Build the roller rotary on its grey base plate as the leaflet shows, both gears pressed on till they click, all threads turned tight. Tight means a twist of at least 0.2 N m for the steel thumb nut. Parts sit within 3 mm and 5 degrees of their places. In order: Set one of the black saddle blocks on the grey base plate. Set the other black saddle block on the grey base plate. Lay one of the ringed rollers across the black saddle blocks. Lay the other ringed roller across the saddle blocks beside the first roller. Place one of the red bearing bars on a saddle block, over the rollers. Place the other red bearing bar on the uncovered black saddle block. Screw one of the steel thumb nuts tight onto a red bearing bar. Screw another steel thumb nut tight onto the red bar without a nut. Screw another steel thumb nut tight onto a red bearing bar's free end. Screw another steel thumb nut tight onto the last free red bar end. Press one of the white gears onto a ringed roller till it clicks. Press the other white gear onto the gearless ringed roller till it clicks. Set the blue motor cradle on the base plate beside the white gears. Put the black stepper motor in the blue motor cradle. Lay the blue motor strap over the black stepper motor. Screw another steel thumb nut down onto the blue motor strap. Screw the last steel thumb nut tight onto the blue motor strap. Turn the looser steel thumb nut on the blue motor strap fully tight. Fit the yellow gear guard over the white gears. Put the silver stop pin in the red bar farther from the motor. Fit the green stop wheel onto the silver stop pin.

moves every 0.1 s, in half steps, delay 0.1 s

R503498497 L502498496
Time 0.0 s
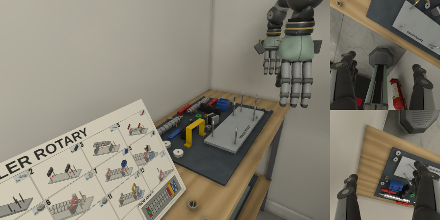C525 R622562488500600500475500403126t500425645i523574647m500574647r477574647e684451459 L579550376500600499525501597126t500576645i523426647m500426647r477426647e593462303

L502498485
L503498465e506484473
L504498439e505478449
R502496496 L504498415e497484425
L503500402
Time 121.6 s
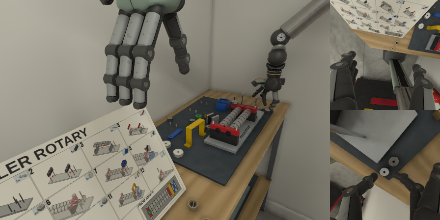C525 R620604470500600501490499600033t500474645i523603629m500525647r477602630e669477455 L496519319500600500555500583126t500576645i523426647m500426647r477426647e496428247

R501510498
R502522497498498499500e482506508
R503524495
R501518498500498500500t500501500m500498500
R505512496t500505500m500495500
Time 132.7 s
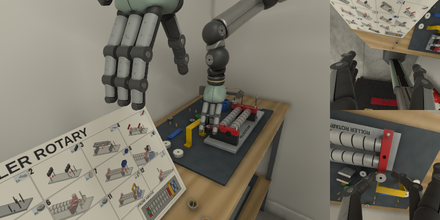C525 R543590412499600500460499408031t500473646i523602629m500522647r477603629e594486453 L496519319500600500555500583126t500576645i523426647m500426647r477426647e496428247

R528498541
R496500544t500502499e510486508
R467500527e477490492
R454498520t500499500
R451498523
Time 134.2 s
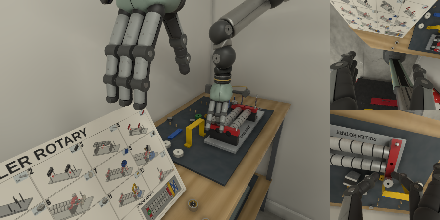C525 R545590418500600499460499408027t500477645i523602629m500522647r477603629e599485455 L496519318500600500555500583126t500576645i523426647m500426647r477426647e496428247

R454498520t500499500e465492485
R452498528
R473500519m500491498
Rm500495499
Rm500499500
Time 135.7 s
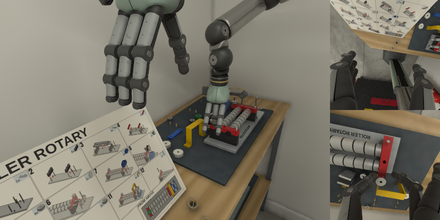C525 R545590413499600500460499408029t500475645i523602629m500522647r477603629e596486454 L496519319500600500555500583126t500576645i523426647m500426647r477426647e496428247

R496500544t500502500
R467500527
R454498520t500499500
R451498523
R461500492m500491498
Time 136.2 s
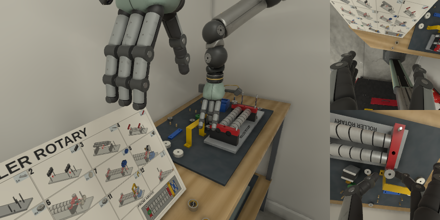C525 R538590421500600499460499408032t500476645i523602629m500526648r477603629e594484453 L495519318500600500555500583126t500576645i523426647m500426647r477426647e496428247

R476498457m500495499
R508496456m500499500
R538496473
R553500479
R556500474t500505499e517498510
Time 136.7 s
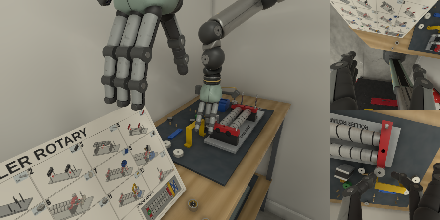C525 R538590414499600500460500408033t500471646i523602629m500522647r477603629e592485452 L495520318500600500555500583126t500576645i523426647m500426647r477426647e496428247

R544498504t500507499e524492514
R528498541t500505499
R497500542t500502500
R467500527
R454498520
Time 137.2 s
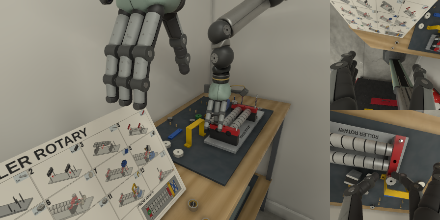C525 R544590418500600499460499408032t500477645i523602629m500526648r477603629e597484454 L496519318500600500555500583126t500576645i523426647m500426647r477426647e496428247

R450498525
R461500492m500492498
R476498457t500499500
R509498455
R538498473m500500499
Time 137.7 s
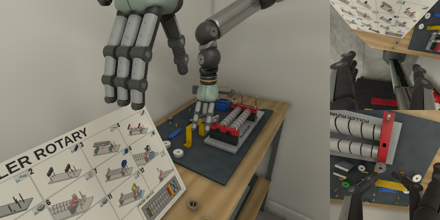C525 R534590415500600499460499408027t500477645i523602629m500522646r477603629e590485451 L495520319500600500555500583126t500576645i523426647m500426647r477426647e496428247

R554498477m500501500
R556500474t500505499
R544500504t500507498e524492514
R528500541e531486518
R496498544t500502499e512492507
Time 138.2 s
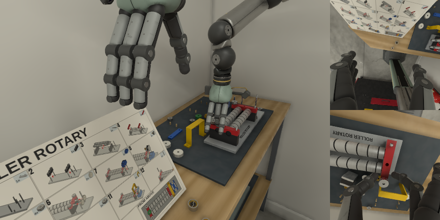C525 R546590416499600500460499408028t500476645i523602629m500522646r477603629e598484455 L496519318500600500555500583126t500576645i523426647m500426647r477426647e496428247

R467498527
R454498520
R451498523m500495499
R461500492t500499501m500491499
R476498457m500495499
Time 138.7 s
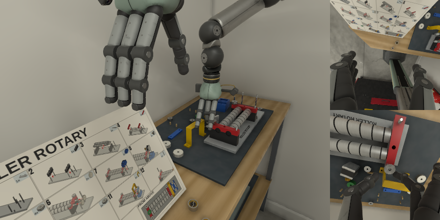C525 R537590421500600499460499408030t500477644i523602629m500524647r477603629e594484453 L495519318500600500555500583126t500576645i523426647m500426647r477426647e496428247

R508498456m500499500
R538498473
R551498478
R554500473t500504498
R545500502t500507498
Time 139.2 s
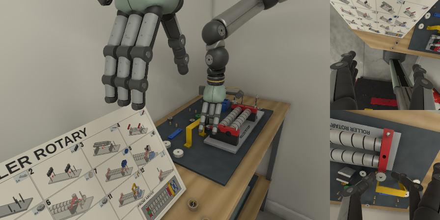C525 R543590412499600500460499408032t500472646i523602629m500522647r477603629e594486453 L496519319500600500555500583126t500576645i523426647m500426647r477426647e496428247

R530500540t500506498
R497498542t500502500e510486508
R467498527
R453498522
R450498525
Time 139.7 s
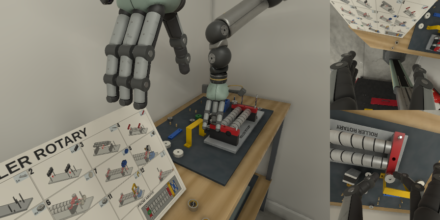C525 R541590419500600499460499408035t500477645i523602629m500529648r477603629e596484454 L496519318500600500555500583126t500576645i523426647m500426647r477426647e496428247

R461500492m500491498
R476500457m500495499
R508498456m500499500
R538496473
R552498476
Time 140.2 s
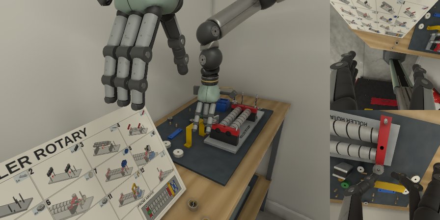C525 R536590415499600500460500409029t500475646i523602629m500521646r477603629e590485451 L495520318500600500555500583126t500576645i523426647m500426647r477426647e496428247

R552500472
R530500491t500507498
R504498521t500506498
R485498526t500502499
R479496518
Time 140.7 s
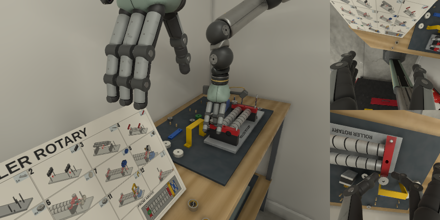C525 R542590415499600499460499409027t500477644i523602629m500522647r477603629e595486453 L496519318500600500555500583126t500576645i523426647m500426647r477426647e496428247

R487498507t500499501
R499498502
hold
hold
hold
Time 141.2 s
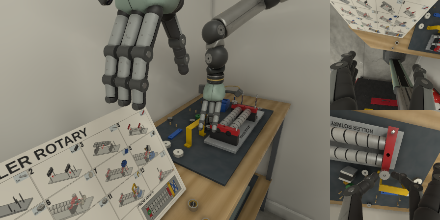C525 R540590416500600499460499408028t500476645i523602629m500522647r477603629e595485453 L496519318500600500555500583126t500576645i523426647m500426647r477426647e496428247

hold
R514502499501498498500e499492502
R526502498e507496504
R512500511e507498504
R492500523
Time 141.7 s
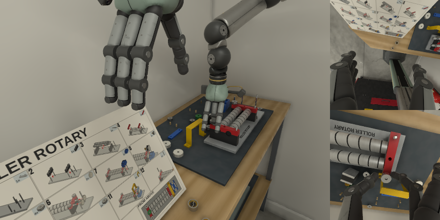C525 R543590417500600500461500408029t500476645i523602629m500522647r477603629e596485454 L496519318500600500555500583126t500576645i523426647m500426647r477426647e496428247

R473498528
R464498528m500496499
R477498503m500492498
R497498473m500494499
R515496469m500498500
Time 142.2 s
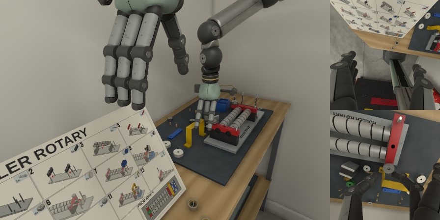C525 R537590419501600500460500408028t500476645i523602629m500522646r477603629e593484453 L495520319500600500555500583126t500576645i523426647m500426647r477426647e496428247

R524494481m500501500
R518496492
Rm500501500
hold
hold
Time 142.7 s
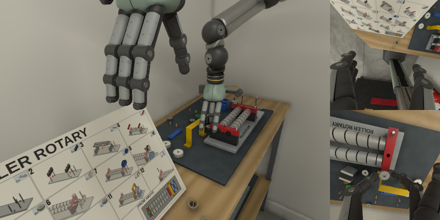C525 R540590416500600500460500408028t500476645i523602629m500522646r477603629e594485453 L496519318500600500555500583126t500576645i523426647m500426647r477426647e496428247

hold
hold
Rt500504500m500497500
Rt500506500m500495500
hold
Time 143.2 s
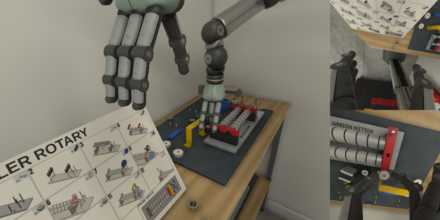C525 R540590416500600500460500408026t500477645i523602629m500521647r477603629e594485453 L496519318500600500555500583126t500576645i523426647m500426647r477426647e496428247

Rt500501499m500495500
Rm500498500
Rt500517493i500497502m500477490r500498502
Rt500532483i500495504m500458473r500495504
Rt500542474i500494505m500448457r500494505
R503498499500508500500i500494505r500494505
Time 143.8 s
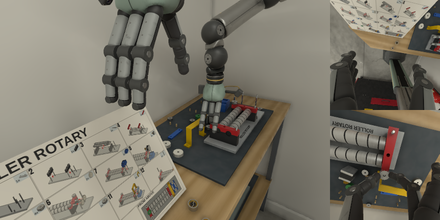C525 R540589416500600500461500408016t500482644i523599631m500515645r477599632e594485453 L496519318500600500555500583126t500576645i523426647m500426647r477426647e496428247

R505506503500524500500t500533479i500494505m500455462r500494505
R503506502500536500500t500533478i500493505m500454460r500494505
R504506500500540500500i500493504r500493505
R504506500500542500500i500493504
R504506500500542500500i500493504e499508497
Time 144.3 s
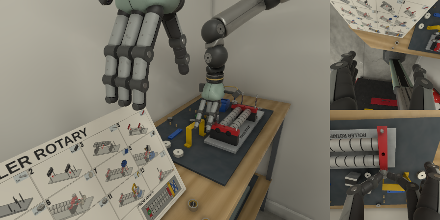C525 R540589416500600500438500421008t500486642i523589639m500511644r477591639e594486453 L496519318500600500555500583126t500576645i523426647m500426647r477426647e496428247

R504506500500540500500i500494503r500497502
R504506500500540500500i500494503
R504506500498534499500i500495503
R504506500498524499500
R505506498500518500500i500496502
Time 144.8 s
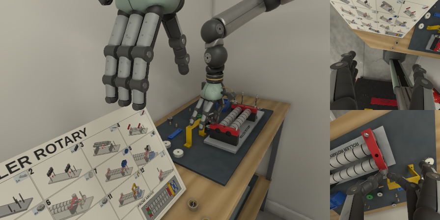C525 R540589416500600500416500446008t500486642i523581643m500511644r477587641e595488453 L496519318500600500555500583126t500576645i523426647m500426647r477426647e496428247

R505506498500516500500
R505506498500516500500
R505506498498516499500
R505506498498514499500
R503498499500498500500
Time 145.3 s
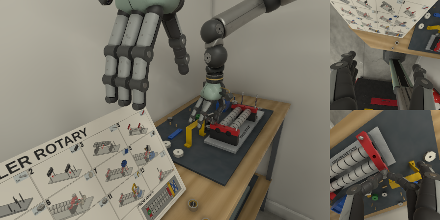C525 R540589416500600500410500457008t500486642i523578645m500511644r477587641e595489453 L496519318500600500555500583126t500576645i523426647m500426647r477426647e496428247

hold
hold
hold
hold
R503498499500514500500
R503498499500530500500
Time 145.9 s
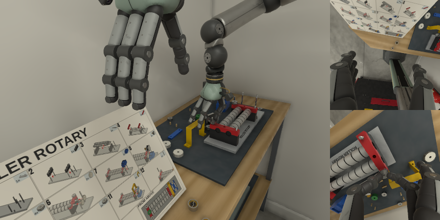C525 R540589416500600500411500454008t500486642i523578645m500511644r477587641e595488453 L496519318500600500555500583126t500576645i523426647m500426647r477426647e496428247

R503498499500536500500
R503498499500536500500
R503498499500538500500e496494500
R503498499499536502500e491484500
R503498499500522500500
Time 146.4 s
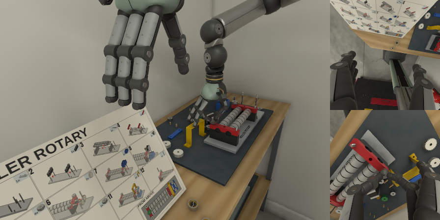C525 R540589416500600501401500486008t500486642i523578645m500511644r477587641e595488453 L496519319500600500555500583126t500576645i523426647m500426647r477426647e496428247

R501498498500510500500
hold
hold
Rt500530481i500502499m500457466r500502499
Rt500515492i500512494m500475485r500507495
Rt500496501i500516491m500502500r500513490
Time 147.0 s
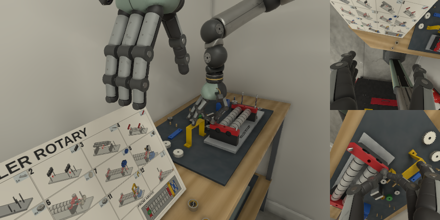C525 R540589416500600501400500491008t500486642i523579644m500511644r477588641e595488453 L496519319500600500555500583126t500576645i523426647m500426647r477426647e496428247

Rt500488502i500519488m500513502
Rt500487503i500515489m500515503r500510492
Rt500486503i500510492r500507494
R504502500t500488502m500505501r500506494
Rt500496501r500504496
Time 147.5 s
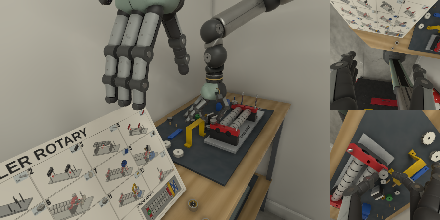C525 R539589416500600500400500493035t500473645i523602630m500525647r477600632e595488453 L496519318500600500555500583126t500576645i523426647m500426647r477426647e496428247

R503490502t500501500m500499500r500504496
R502472501t500503500r500502498e497476505
R513452510500492500500e506452515
R536438527500480500500e531440526
R561436547500466500500
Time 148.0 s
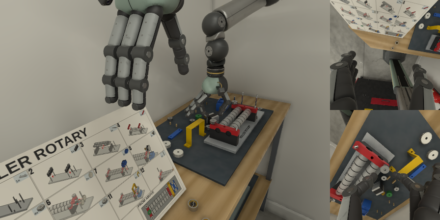C525 R541582418500600501401500488033t500473645i523602629m500524647r477599633e595483454 L495520318500600500555500583126t500576645i523426647m500426647r477426647e496428247

R581444564500452500500m500501500r500503498
R594460573500442500500
R597476577501436498500r500504496
R597488577501432498500
R594496578501428498500e612484505
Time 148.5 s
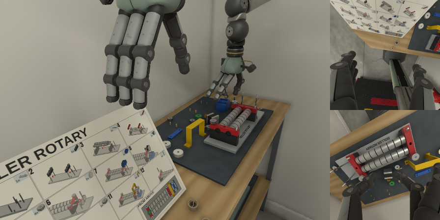C525 R564571436499600501418500443034t500474645i523602629m500525647r477601631e621472463 L496519319500600500555500583126t500576645i523426647m500426647r477426647e496428247

R593500575501428498500e609486497
R591498571501428498500e604490489
R594500573501426498500
R591502571501428498500
R589516570501428498500
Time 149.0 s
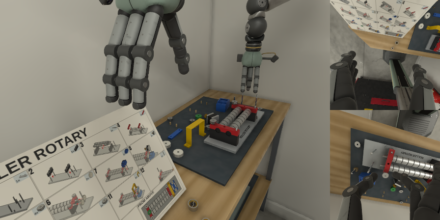C525 R589571456499600500472500404034t500474645i523602629m500525647r477602629e652469461 L496519319500600500555500583126t500576645i523426647m500426647r477426647e496428247

R586534568501428498500
R576560561503430499500
R561584547502434501500
R547598535500440500500
R532598525501448498500
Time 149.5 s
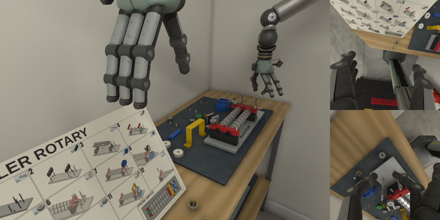C525 R608587472499600500534500406034t500474645i523602629m500525647r477602629e667471456 L496519319500600500555500583126t500576645i523426647m500426647r477426647e496428247

R525586516503460499500
R517562510502474501500
R511532504502486501500
R504512500
hold
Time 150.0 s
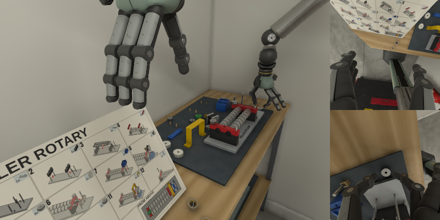C525 R614604476500600501558501419034t500474645i523602629m500525647r477602629e661476458 L496519319500600500555500583126t500576645i523426647m500426647r477426647e496428247

hold
hold
hold
hold
R500496496
R498496495
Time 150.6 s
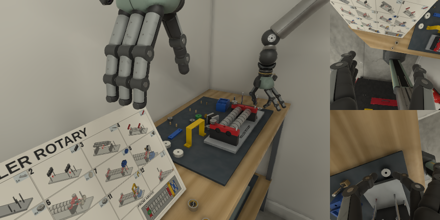C525 R613604476500600501558501419034t500474645i523602629m500525647r477602629e661477458 L496519319500600500555500583126t500576645i523426647m500426647r477426647e496428247

hold
hold
R501498498
R501500498
R502510497497498501500
R500520496
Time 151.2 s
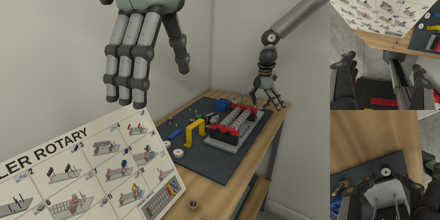C525 R613604476500600501558501419034t500474645i523602629m500525647r477602629e660477458 L496519319500600500555500583126t500576645i523426647m500426647r477426647e496428247

R502522497
R503520495498498499500t500503500m500498500
R500510496t500506500m500494500
hold
Rt500506500m500494500
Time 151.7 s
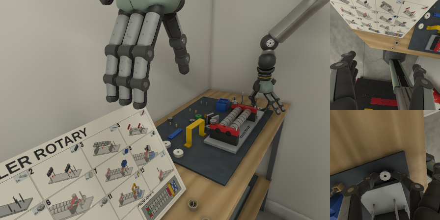C525 R613609476500600499559499420030t500476645i523602629m500523647r477602629e657479459 L496519319500600500555500583126t500576645i523426647m500426647r477426647e496428247

R504498497t500502499m500497499
Rt500507498i500498502m500491497r500498502
Rt500511496i500496504m500484494r500495504
Rt500513495i500494505m500480492r500494505
R499496497i500494505r500494505
